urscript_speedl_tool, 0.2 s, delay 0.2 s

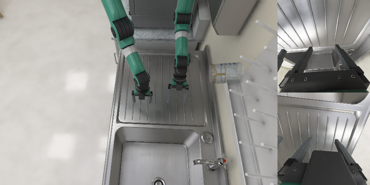R -2 1018 486, 0 100 0, -100 0 5, 80. L 194 1016 483, -3 88 -48, 100 0 -5, 80. Base. Camera 2000, -2 88 47, 100 2 0

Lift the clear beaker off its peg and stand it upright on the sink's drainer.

speedl(in_tool([0.090, 0.132, -0.003, 0.03, 0.07, 0.00]), a=5) # right
rq_move(0) # right
speedl(in_tool([-0.058, 0.094, -0.031, -0.27, -0.52, 0.25]), a=5) # left
rq_move(0) # left
set_base([0.000, 0.000, 0.00])
